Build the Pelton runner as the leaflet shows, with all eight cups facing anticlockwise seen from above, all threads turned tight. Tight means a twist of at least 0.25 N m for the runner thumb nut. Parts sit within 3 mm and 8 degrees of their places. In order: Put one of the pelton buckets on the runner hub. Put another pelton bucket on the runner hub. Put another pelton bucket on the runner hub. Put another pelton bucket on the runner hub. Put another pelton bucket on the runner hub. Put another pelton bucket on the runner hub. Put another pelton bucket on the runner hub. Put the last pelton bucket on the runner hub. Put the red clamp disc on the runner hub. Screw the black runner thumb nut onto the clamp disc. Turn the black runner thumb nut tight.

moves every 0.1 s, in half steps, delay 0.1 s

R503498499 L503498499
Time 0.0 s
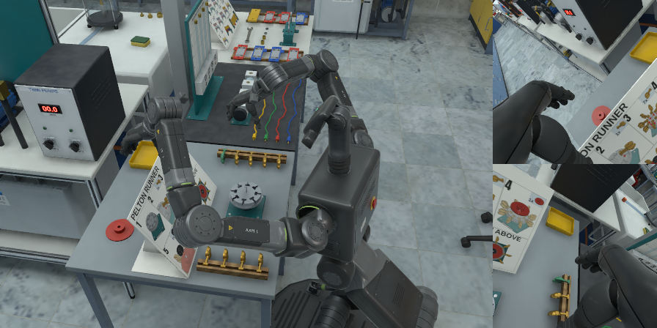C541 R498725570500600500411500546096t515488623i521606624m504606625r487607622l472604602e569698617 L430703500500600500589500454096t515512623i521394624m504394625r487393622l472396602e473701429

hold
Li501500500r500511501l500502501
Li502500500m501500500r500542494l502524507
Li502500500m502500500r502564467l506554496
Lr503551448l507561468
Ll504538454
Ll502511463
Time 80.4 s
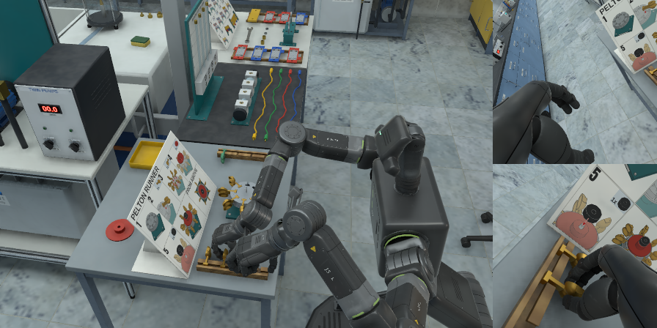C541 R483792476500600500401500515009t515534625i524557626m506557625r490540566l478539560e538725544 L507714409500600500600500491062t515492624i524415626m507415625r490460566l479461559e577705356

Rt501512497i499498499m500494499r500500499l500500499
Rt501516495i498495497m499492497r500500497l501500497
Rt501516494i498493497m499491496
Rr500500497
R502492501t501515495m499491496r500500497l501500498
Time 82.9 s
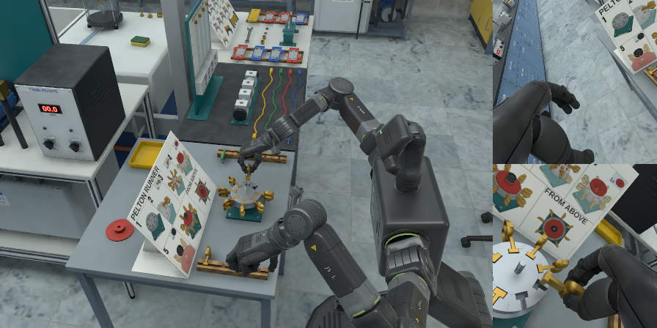C541 R502771555490600498401491512005t515536624i524557625m506556626r490542556l478542551e587725610 L507714409500600500600500491062t515492624i524415626m507415625r490460566l479461559e577706356

R500500500500500500500
hold
hold
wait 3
R503498499
R502498497
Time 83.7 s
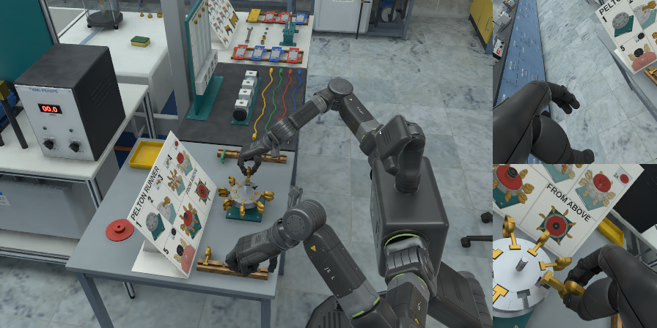C541 R502772555491600498401491512005t515536624i524557625m506556626r490542556l478542551e586725610 L507714409500600500600500491062t515492624i524415626m507415625r490460566l479461559e577706356

hold
hold
hold
R502500501503500499500
R501506498507502500500
R501508498508502498500
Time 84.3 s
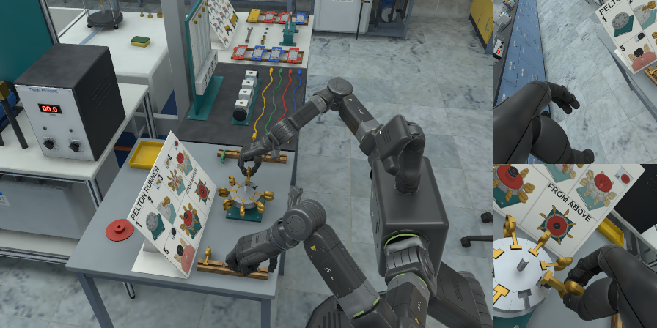C541 R502772555491600501401491512005t515536624i524557625m506556626r490542556l478542551e585724610 L507714409500600500600500491062t515492624i524415626m507415625r490460566l479461559e577706356

R501504498t501514496i498493498m499489495r500501500
R502502501
R502504501502500501500
R503504499
R503504499
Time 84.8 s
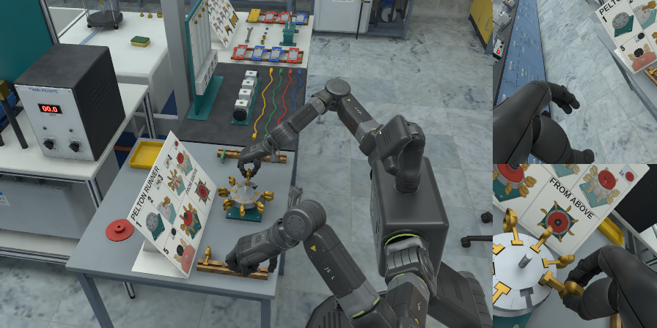C541 R502774555491600503401491512005t515536625i523556625m506555626r490543556l478542551e584724609 L507714409500600500600500491062t515492624i524415626m507415625r490460566l479461559e577706356

R502504501
hold
hold
hold
R503500499
R502502501500498500500
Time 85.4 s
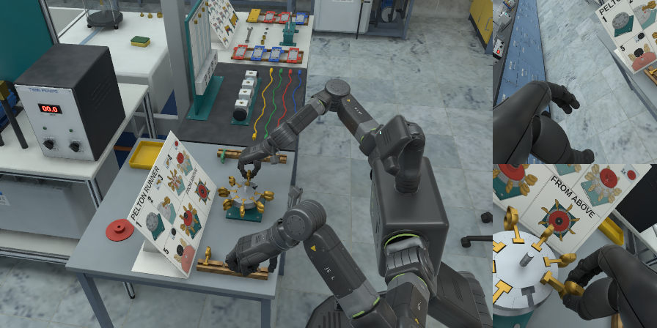C541 R502775555491600503401491512005t515535625i523556625m506555626r490543556l478542551e584725609 L507714409500600500600500491062t515492624i524415626m507415625r490460566l479461559e577706356

R500506500
R500508500
R503508499
R503506499
R502504501
